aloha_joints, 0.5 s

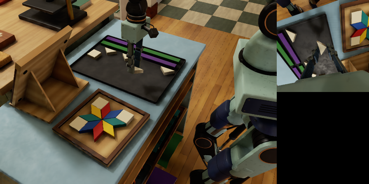R joints 19 32 10 120 -2 27 9, 444 -52 97, 3 8 -100, 31 95 8, 31. Torso joints 405. Base. Camera 253 678 689, 17 -70 -70, -97 -23 0
[0.334, 0.558, 0.181, 2.103, -0.032, 0.473, 0.159, 0.22, 0.405, 0.000, 0.000, 0.000]

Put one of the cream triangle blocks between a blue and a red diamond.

[0.146, 0.609, 0.266, 2.072, 0.034, 0.403, 0.392, 0.19, 0.405, 0.000, 0.000, 0.000]
